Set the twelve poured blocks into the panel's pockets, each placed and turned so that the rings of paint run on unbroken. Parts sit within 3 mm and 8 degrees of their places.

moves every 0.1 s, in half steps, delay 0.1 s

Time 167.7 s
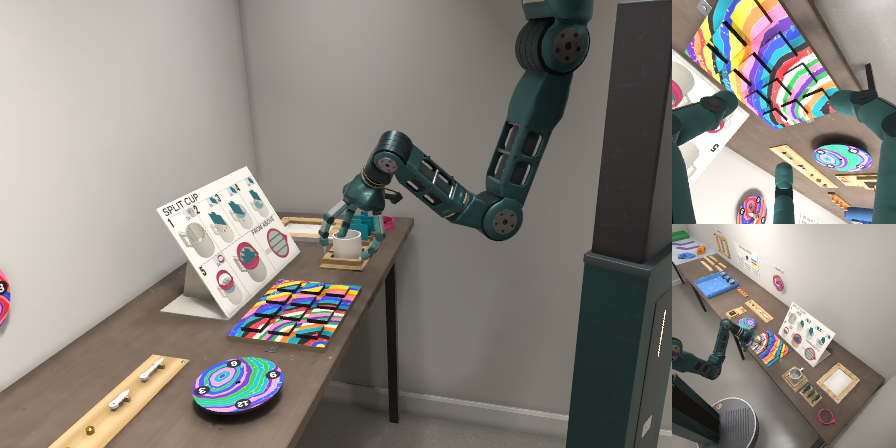C518 R499601524458591502505505400089t500447652i546527652m454526652e577588515

hold
hold
hold
hold
R500500500
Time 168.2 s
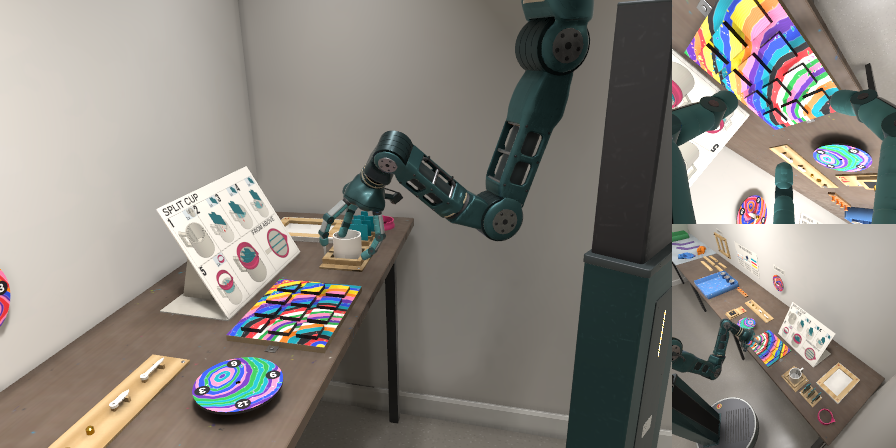C518 R499601524458591502505505400089t500447652i546527652m454526652e577588515

hold
hold
hold
hold
hold
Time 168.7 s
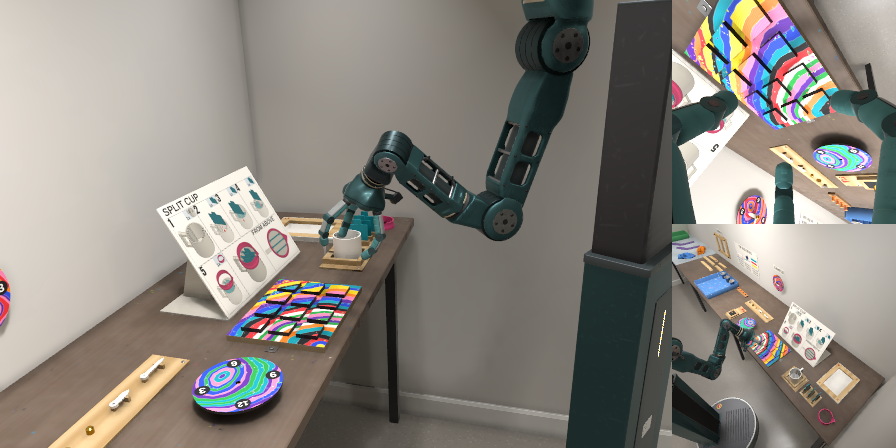C518 R499601524458591502505505400089t500447652i546527652m454526652e577588515

done
